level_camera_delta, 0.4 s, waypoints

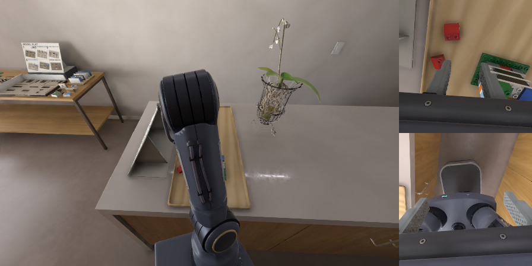R 405 235 -63, 0 100 0, 24 0 -97, 110. L -38 554 482, 1 100 -2, 99 0 14, 41. Base. Head 76 44. Camera 680, 0 70 72, 100 0 0

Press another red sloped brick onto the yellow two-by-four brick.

R501500501 L468562521501483501500 B500500500
